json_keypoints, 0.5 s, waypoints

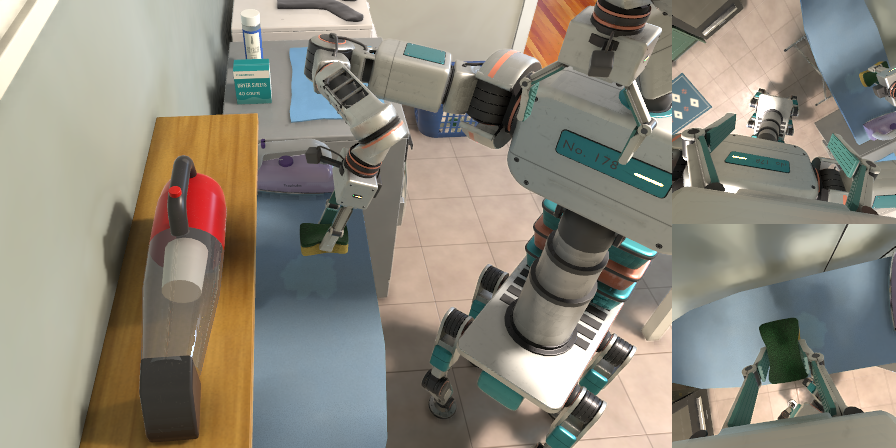R 500 -383 213, 25 -24 -94, -71 -71 -1, 48. L 341 -40 529, 0 0 -100, 0 -100 0, 144. Camera 1079 118 1033, -54 -44 -72, -64 76 1
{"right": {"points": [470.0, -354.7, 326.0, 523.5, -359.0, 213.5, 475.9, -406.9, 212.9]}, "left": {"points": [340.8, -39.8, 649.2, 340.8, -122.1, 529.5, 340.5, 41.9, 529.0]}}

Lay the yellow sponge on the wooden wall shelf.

{"right": {"points": [453.9, -382.7, 460.1, 506.6, -387.8, 347.4, 459.6, -434.8, 347.1]}, "left": {"points": [340.6, -39.8, 649.3, 340.7, -122.1, 529.5, 340.4, 41.8, 529.1]}}
